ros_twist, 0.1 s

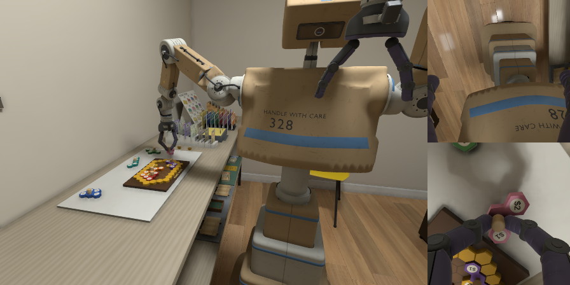R -136 -635 64, -1 0 -100, -76 65 1, 9, tips 0 -14 145, 0 12 146. L 270 85 411, 0 0 -100, 0 -100 0, 126, tips 0 75 146, 0 -74 147. Base. Camera 771 -41 455, -89 -33 -33, -35 94 0

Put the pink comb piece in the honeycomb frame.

right_twist: {linear: {x: 0.190, y: 0.021, z: 0.082}, angular: {x: 0.03, y: 0.00, z: -0.89}}
right_gripper: {position: 0.000}
right_thumb: {thumb_x: 0.000, thumb_y: 0.000, thumb_z: 0.000}
right_index: {index_x: 0.000, index_y: 0.000, index_z: 0.000}
left_twist: {linear: {x: 0.000, y: 0.006, z: -0.001}, angular: {x: 0.00, y: 0.00, z: 0.00}}
left_gripper: {position: 0.126}
left_thumb: {thumb_x: 0.000, thumb_y: 0.000, thumb_z: 0.000}
left_index: {index_x: 0.000, index_y: 0.000, index_z: 0.000}
cmd_vel: {linear: {x: 0.000, y: 0.000}, angular: {z: 0.00}}
